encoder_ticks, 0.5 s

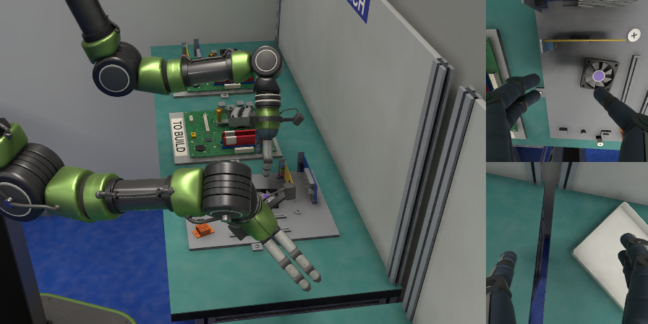R joints -3 22 82 38 -92 50, 697 -105 166, 60 13 -79, 52 -82 26, 126, tips 0 -75 146, 12 74 147, -12 74 147. L joints 15 13 87 37 -96 99, 550 287 86, -2 6 -100, 32 -94 -6, 68, tips 0 43 146, 12 -42 146, -12 -42 147. Torso joints 712. Base. Camera 806 -868 920, -21 79 -58, 96 27 2
2012,2303,2983,2481,998,2612,126,0,-75,146,12,74,147,-12,74,147,2219,2197,3041,2466,955,3179,68,0,43,146,12,-42,146,-12,-42,147,712,0,0,2048

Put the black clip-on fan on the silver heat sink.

2012,2302,2984,2481,997,2612,126,0,-75,146,12,74,147,-12,74,147,2157,2228,2908,2485,1064,3147,68,0,43,146,12,-42,146,-12,-42,147,712,0,0,2048
